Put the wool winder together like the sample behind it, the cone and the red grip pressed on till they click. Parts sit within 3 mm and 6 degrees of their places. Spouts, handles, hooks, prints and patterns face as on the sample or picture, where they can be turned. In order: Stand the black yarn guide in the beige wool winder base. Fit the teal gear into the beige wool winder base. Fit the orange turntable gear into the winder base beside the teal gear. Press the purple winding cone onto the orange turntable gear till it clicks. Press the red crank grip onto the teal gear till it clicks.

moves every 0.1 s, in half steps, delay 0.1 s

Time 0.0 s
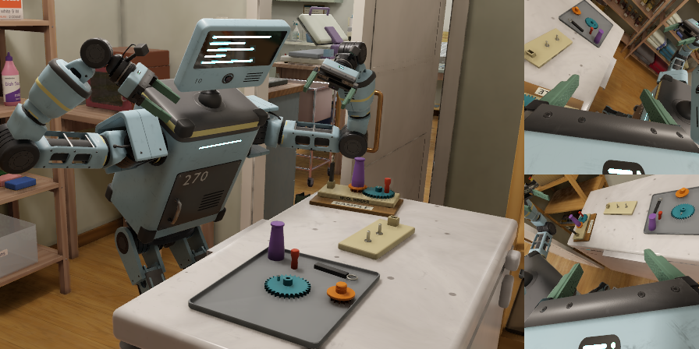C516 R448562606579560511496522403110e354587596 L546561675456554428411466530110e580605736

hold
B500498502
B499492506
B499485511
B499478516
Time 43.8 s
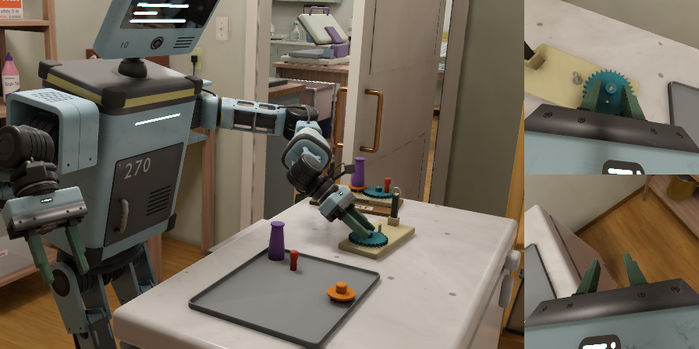C516 R431599452544576453423504436042e349603499 L572630588574559468460500408037e531582680

L476474477500512500500
L469474456500520500500
L464476433500526500506e501484468
L462484415500532500500e500486455
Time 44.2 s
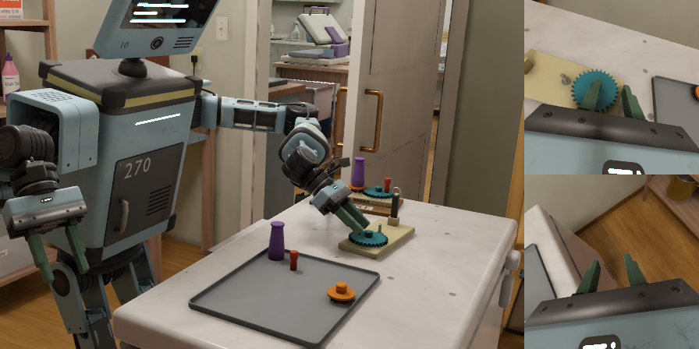C516 R431599452544576453423504436042e349603499 L567625582570559460450500413038e531580679

L460492402500536500500e497492447
L463498398500538500500e495496444
L464498397500538500500e493496441
L463500398500540500500e490496437
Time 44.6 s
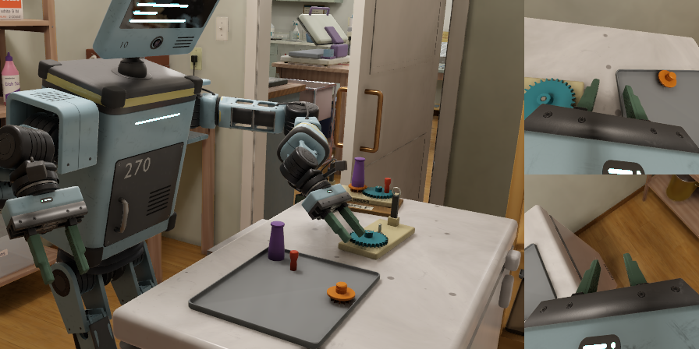C516 R431599452544576452423504436042e349602499 L559623560557559443429500429043e530578668

L463502398500540500500e487496435
L463506398500538500500e482496431
L464508400500538500500e476494425
L469510411501536502500
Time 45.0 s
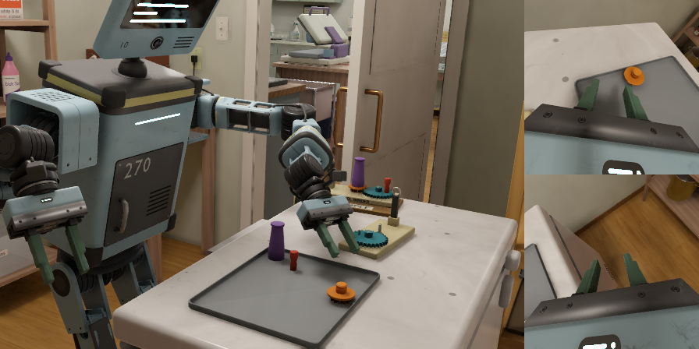C516 R431599452544576452423504436042e349603499 L552624538539559429412501452043e527577654

L474508426501530502500
L483510447500522500500
L489506464498514501500
L495502484
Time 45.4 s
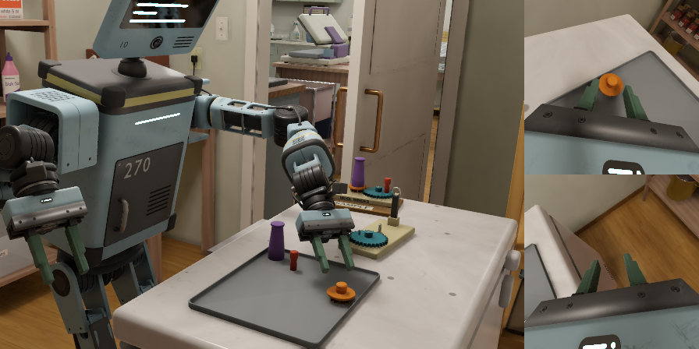C516 R431599452544576453423504436042e349602499 L547625524524559423405501470043e522576640

hold
hold
hold
L500502500
hold
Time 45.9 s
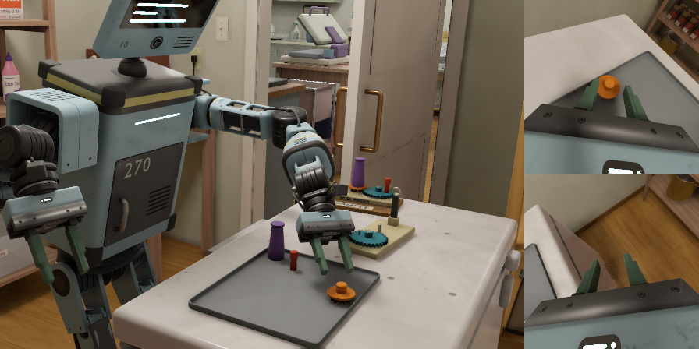C516 R431599452544576453423504436042e349602499 L547625523523559422404500472043e521577638

hold
L502502496
L505506492
L504514488
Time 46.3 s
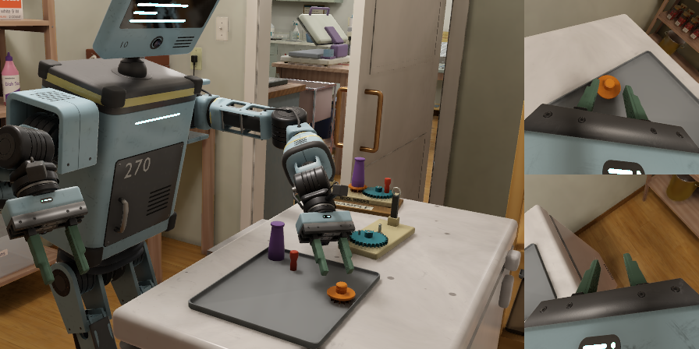C516 R431599452544576453423504436042e349602499 L547625522523559422404500471043e520578637

L507518486
L508522483
L506522484
L503520486
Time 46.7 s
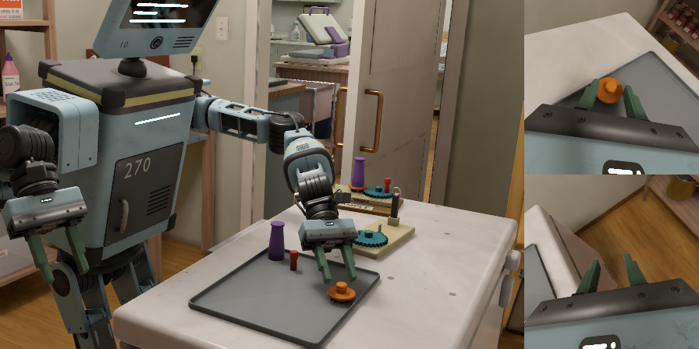C516 R431599452544576453423504436042e349602499 L549628519523559422404500472043e518580634

L502514489
L503510493
hold
L500506500
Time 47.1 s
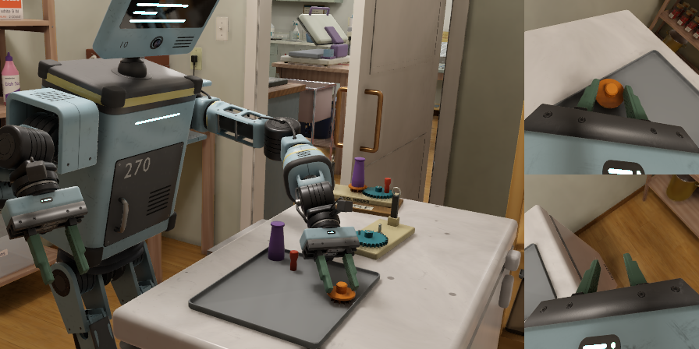C516 R431599452544576452423504436042e349602499 L549631517523558422404500472043e515583631

L500506500501500502460
L500506500501500502460
L500506500503500501461
hold
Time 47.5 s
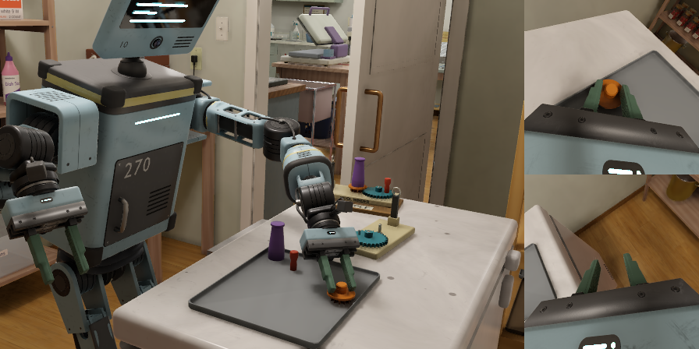C516 R431599452544576453423504436042e349602499 L549631517523558422404500472025e515584631

hold
L501506502
hold
L503500505
L505492511500496500500
L515478526500490500500
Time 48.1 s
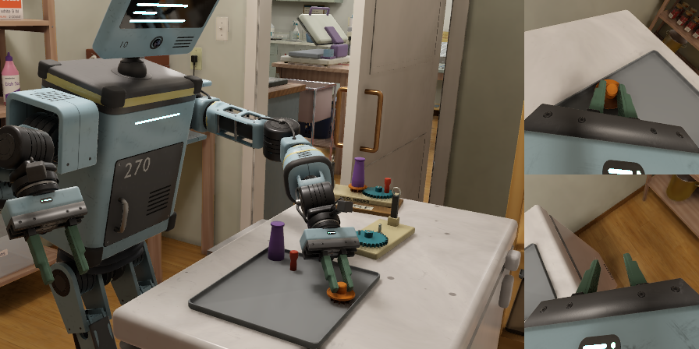C516 R431599452544576453423504436042e349603499 L549631517523559422404500472020e516583631

L523466543500484500500
L535464565502476499500
L543466584502468499500e537462569
L547470596499464498500e535472577
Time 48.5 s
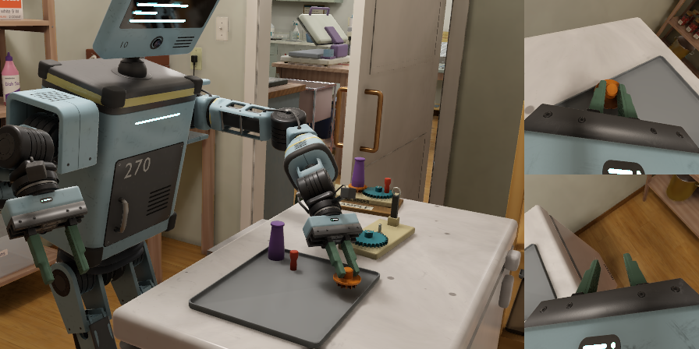C516 R431599452544576453423505436042e349603499 L554626526532559426408500461020e521577639

L551474601497462499500e531482578
L552474602498462501500e524486575
L552478602501462502500e518488569
L550480603502462499500e513488565
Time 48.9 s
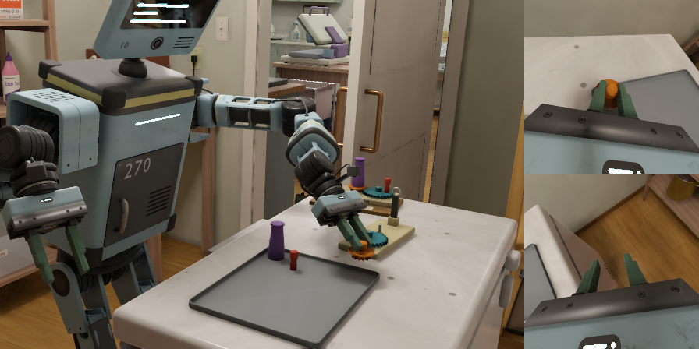C516 R431599452544576453423505436042e349603499 L565619550553558438424500435020e529571660

L551484605500462500500e510488563
L549484606500462500500e508490561
L549488606500462500500e505492556
L548496604501462502500e503496553
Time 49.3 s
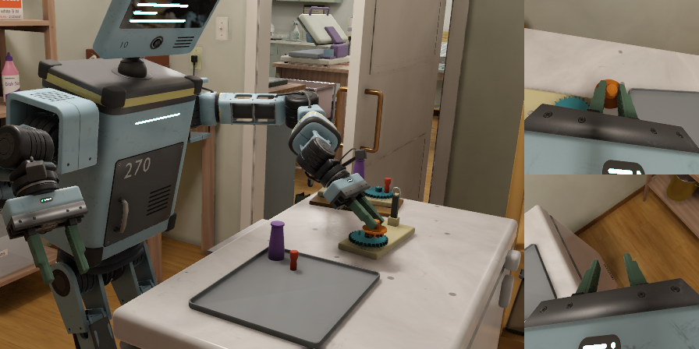C516 R431599452544576452423505436042e349603499 L574616570566558453442500418020e531569670

L547492603500464500500e501494549
L541506593502466499500e499502543
L534510578502472499500e499506532
L526510555500480500500e499504520
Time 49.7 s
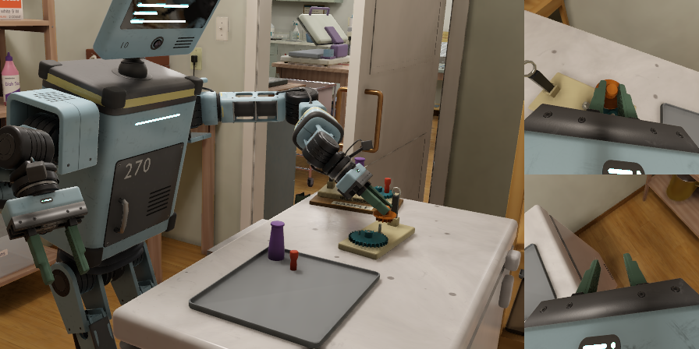C516 R431599452544576453423504436042e349603499 L583616592576558472466500406020e531569681

L516512535501486502500
L506508517
L500504504500498500500
L500500500
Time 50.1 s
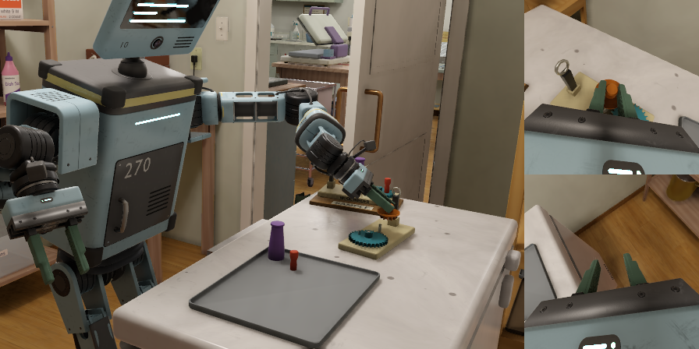C516 R431599452544576453423504436042e349603499 L587617601579559481476500403020e531570684

hold
hold
L496502500
L489504502
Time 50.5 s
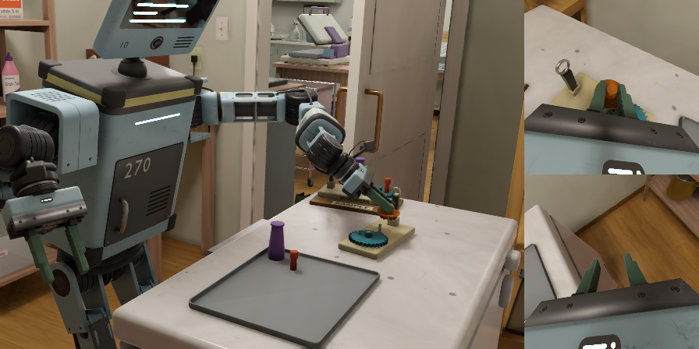C516 R431599452544576453423504436042e349603499 L587618601579559481476500403020e531570684

L485508503
L483510504
L486514504
L489516502
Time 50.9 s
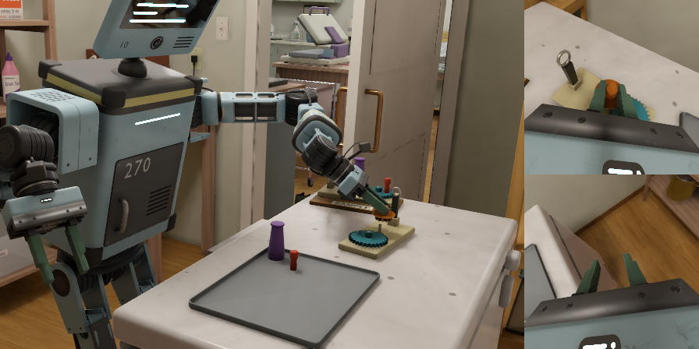C516 R431599452544576453423504436042e349603499 L584619601579559481476500403020e531571685

L494516502
L497516499
L500518500
L502520499
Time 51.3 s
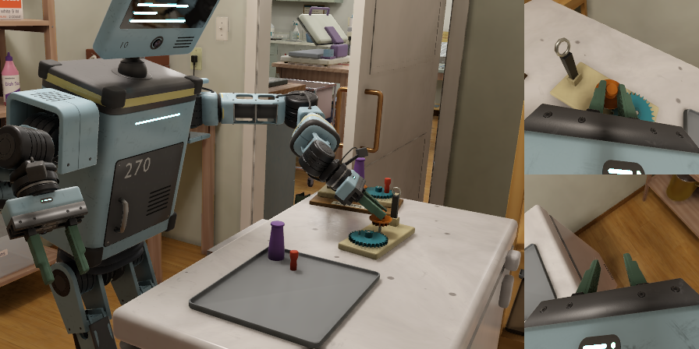C516 R431599452544576453423504436042e349603499 L583623602579559481476500403020e531572685

L500518500
L500514500
L500510500
L500508500
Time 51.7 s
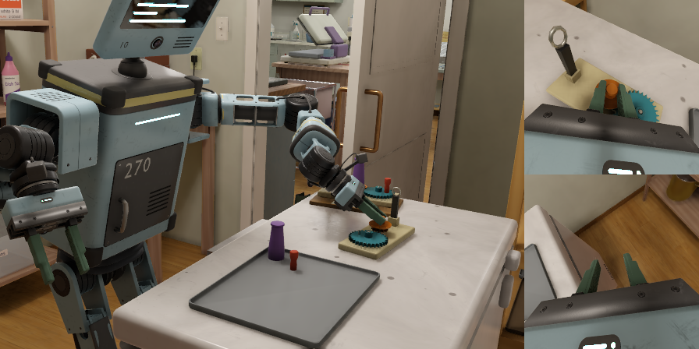C516 R431599452544576453423504436042e349603499 L583627602579559481476500403020e531575685

hold
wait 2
L500502500
L500504500
L500504500
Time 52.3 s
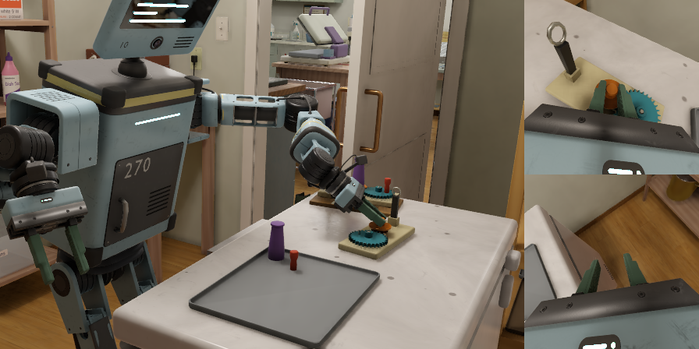C516 R431599452544576453423504436042e349603499 L583627602579559481476500403020e531575685

L500504500
hold
L499502498500500500517
hold
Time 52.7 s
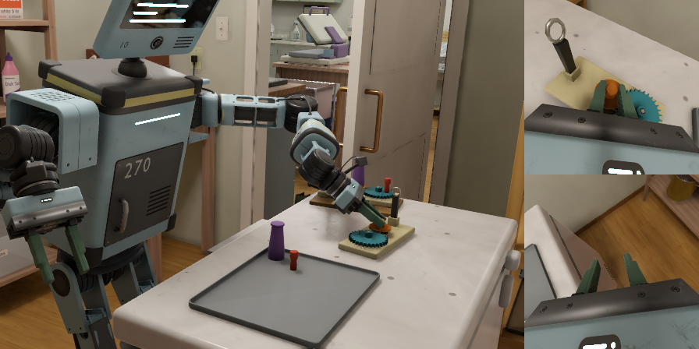C516 R431599452544576453423504436042e349603499 L583628602579559481476500403020e531576685

L500500500
hold
hold
L496494500
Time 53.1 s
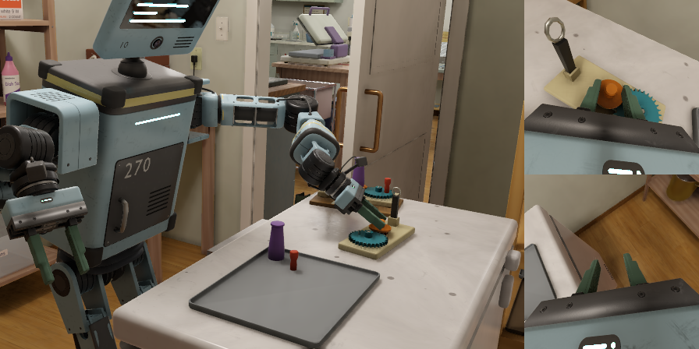C516 R431599452544576453423504436042e349603499 L583628602579559481476500403037e531576684

L491486501
L482472502500502500500e499480510
L471462500500508500500e498472516
L455450493501516502500
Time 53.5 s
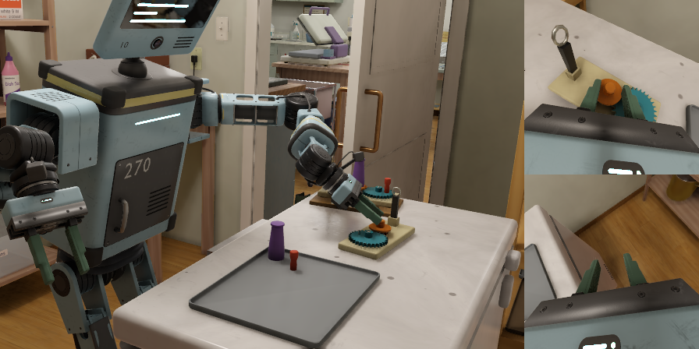C516 R431599452544576453423504436042e349603499 L579623602578559479474500404037e531572687

L441446486501522502518
L427446476501528502500
L417454468503532501500
L414462458503534501500e498472501
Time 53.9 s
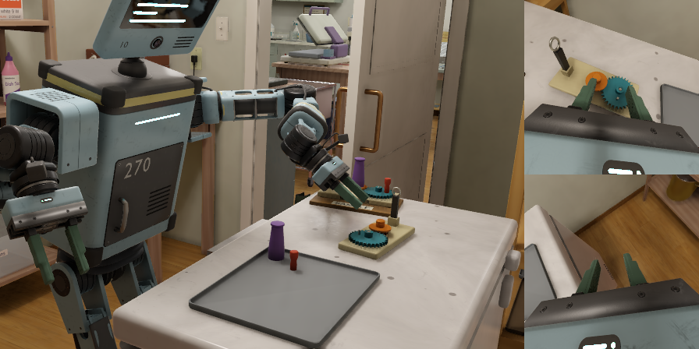C516 R431599452544576453423504436042e349603499 L566613597573560467458500409055e530568690

L414470451502534503500e500474488
L411478448502534503500e501480480
L411484448502534503500e501484476
L408492450502534503500e500488471
